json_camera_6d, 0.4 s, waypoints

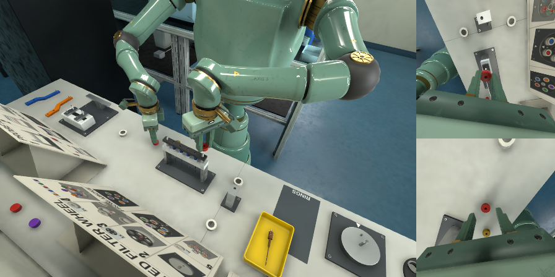R -203 -15 809, -5 68 73, -18 -72 67, 46. L -12 18 612, -6 69 72, -83 36 -41, 21. Base. Camera 642, 5 -68 -73
{"right": {"position": [-0.203, -0.015, 0.809], "rotation": [-0.983, 0.099, -0.154, -0.178, -0.724, 0.667], "gripper": 0.046}, "left": {"position": [-0.012, 0.018, 0.612], "rotation": [0.548, 0.625, -0.555, -0.834, 0.364, -0.414], "gripper": 0.021}, "base": [0.000, 0.000, 0.000]}

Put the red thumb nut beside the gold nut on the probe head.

{"right": {"position": [-0.204, -0.007, 0.817], "rotation": [-0.983, 0.099, -0.154, -0.177, -0.724, 0.667], "gripper": 0.046}, "left": {"position": [-0.014, 0.023, 0.617], "rotation": [0.547, 0.626, -0.556, -0.835, 0.363, -0.413], "gripper": 0.000}, "base": [0.000, 0.000, 0.000]}
